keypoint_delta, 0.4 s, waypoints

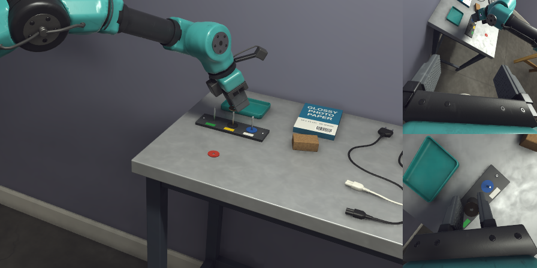R 114 532 1106, 44 88 19, 41 0 -91, 27. L -264 287 1339, 76 52 -39, -26 -31 -91, 94. Camera 608, 2 49 87, 100 -4 0

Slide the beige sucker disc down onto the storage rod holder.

R499506502502501497499501505
